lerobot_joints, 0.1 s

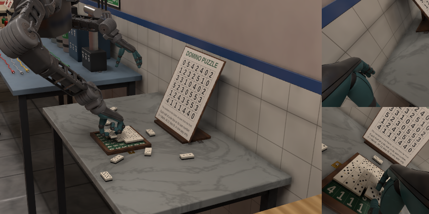R joints 14 82 -72 122 2 -23 61, 313 -300 35, -1 -1 -100, 87 50 -1, 11, tips 17 29 106, 17 64 108, 7 45 63, -10 43 56. L joints -58 42 24 144 26 -53 26, 295 352 155, 0 0 -100, -100 0 0, 96, tips 15 12 123, 21 -106 124, 4 -106 125, -13 -107 122. Torso joints 426. Camera 586 -1941 755, -5 94 -34, 100 6 2
{"right_j1.pos": 14.4, "right_j2.pos": 81.9, "right_j3.pos": -71.6, "right_j4.pos": 122.2, "right_j5.pos": 2.4, "right_j6.pos": -22.8, "right_j7.pos": 60.7, "right_grip.pos": 12, "right_thumb_x.pos": 17.4, "right_thumb_y.pos": 28.6, "right_thumb_z.pos": 106.4, "right_index_x.pos": 17.5, "right_index_y.pos": 64.3, "right_index_z.pos": 108.3, "right_middle_x.pos": 6.7, "right_middle_y.pos": 45.4, "right_middle_z.pos": 62.5, "right_ring_x.pos": -10.0, "right_ring_y.pos": 43.0, "right_ring_z.pos": 55.7, "left_j1.pos": -57.7, "left_j2.pos": 41.5, "left_j3.pos": 23.9, "left_j4.pos": 143.8, "left_j5.pos": 26.2, "left_j6.pos": -53.0, "left_j7.pos": 26.5, "left_grip.pos": 100, "left_thumb_x.pos": 15.0, "left_thumb_y.pos": 12.0, "left_thumb_z.pos": 123.1, "left_index_x.pos": 21.1, "left_index_y.pos": -105.7, "left_index_z.pos": 124.2, "left_middle_x.pos": 4.0, "left_middle_y.pos": -106.2, "left_middle_z.pos": 125.3, "left_ring_x.pos": -12.6, "left_ring_y.pos": -106.9, "left_ring_z.pos": 121.5, "t1.pos": 425.8}

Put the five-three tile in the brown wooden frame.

{"right_j1.pos": 15.1, "right_j2.pos": 81.0, "right_j3.pos": -72.1, "right_j4.pos": 121.3, "right_j5.pos": 4.0, "right_j6.pos": -23.2, "right_j7.pos": 58.4, "right_grip.pos": 0, "right_thumb_x.pos": 17.4, "right_thumb_y.pos": 34.2, "right_thumb_z.pos": 103.5, "right_index_x.pos": 18.6, "right_index_y.pos": 56.1, "right_index_z.pos": 104.8, "right_middle_x.pos": 6.7, "right_middle_y.pos": 44.6, "right_middle_z.pos": 63.1, "right_ring_x.pos": -10.0, "right_ring_y.pos": 43.0, "right_ring_z.pos": 55.6, "left_j1.pos": -57.7, "left_j2.pos": 41.5, "left_j3.pos": 23.9, "left_j4.pos": 143.8, "left_j5.pos": 26.3, "left_j6.pos": -53.0, "left_j7.pos": 26.5, "left_grip.pos": 100, "left_thumb_x.pos": 15.0, "left_thumb_y.pos": 12.0, "left_thumb_z.pos": 123.1, "left_index_x.pos": 21.1, "left_index_y.pos": -105.7, "left_index_z.pos": 124.2, "left_middle_x.pos": 4.0, "left_middle_y.pos": -106.2, "left_middle_z.pos": 125.3, "left_ring_x.pos": -12.6, "left_ring_y.pos": -106.9, "left_ring_z.pos": 121.5, "t1.pos": 425.8}
